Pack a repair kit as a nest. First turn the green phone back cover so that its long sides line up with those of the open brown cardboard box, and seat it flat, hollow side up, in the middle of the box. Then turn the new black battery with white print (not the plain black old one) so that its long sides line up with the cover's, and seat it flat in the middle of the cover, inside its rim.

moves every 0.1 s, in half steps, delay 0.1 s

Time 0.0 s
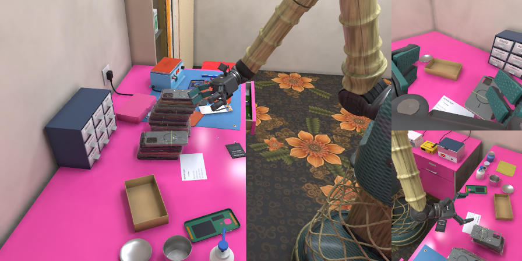C537 R505637475425526440447529580112e597521464

hold
R500496500
R500490500e500490500
R501480498e498480499
R503470499e497470501
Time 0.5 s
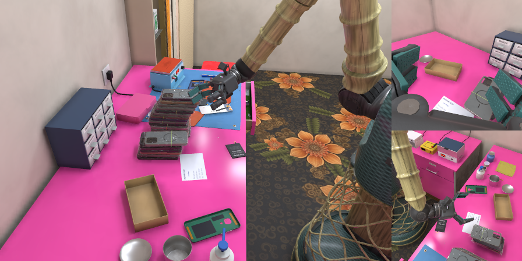C537 R505635475425526440447529580112e598519464

R502462501e500462500
R500452500e504456500
R501446498e510452498
R501448498e508454497
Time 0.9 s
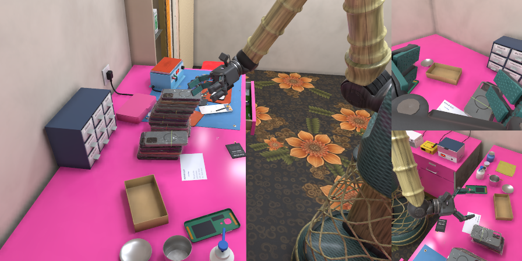C537 R505625475425526440447529580112e599510464

R500456500e503458499
R500462500e497460501
R500462500e497460501
R501458498e500458500
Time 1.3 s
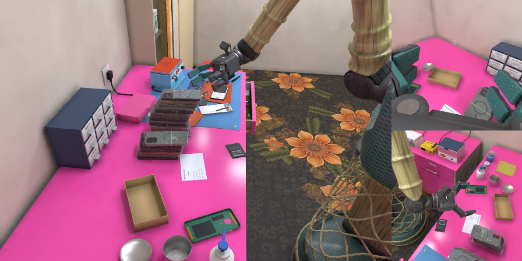C537 R505616475425526440447529580112e599501464

R503458499e500458500
R503458499e500458500
R500456500e501458498
R500458500e500458500
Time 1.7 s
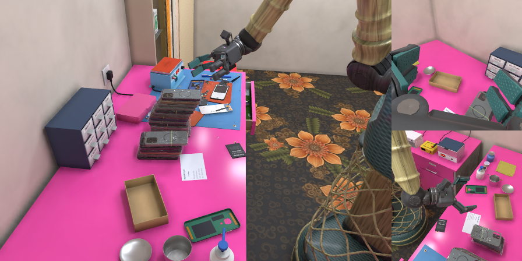C537 R505606475425526440447529580112e599491463

R500460500e497460501
R500458500e498458499
R501458498e500458500
R501458498e500458500
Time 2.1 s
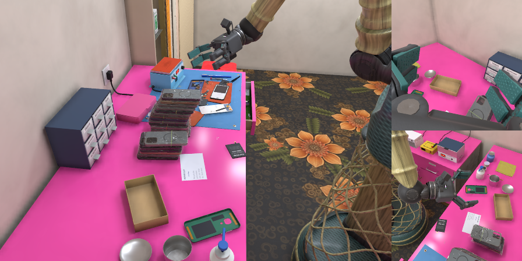C537 R505598475425526440447529580112e599483463

R503458499e500458500
R502458501e497458501
R500456500e500456500
R500458500e500458500
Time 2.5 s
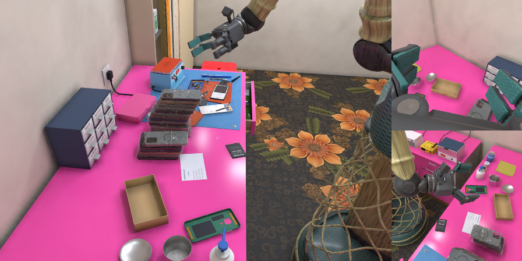C537 R505588475425526440447529580112e599473463

R501458498e500460500
R501458498e500458500
R500460500e496460500
R500468500e488462502
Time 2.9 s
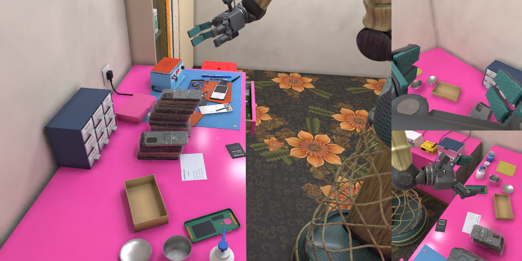C537 R505580475425526440447529580112e599465463

R500480500e488472503
R501490498e495486502
hold
hold
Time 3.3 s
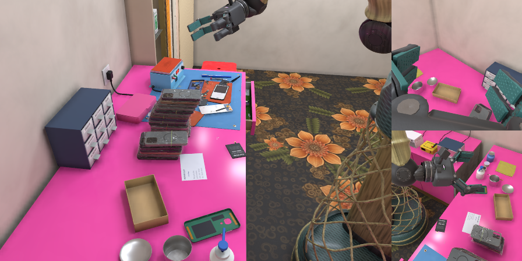C537 R505577475425527440447529580112e597461464

hold
hold
R501502498500500500495
R503520482503500497500
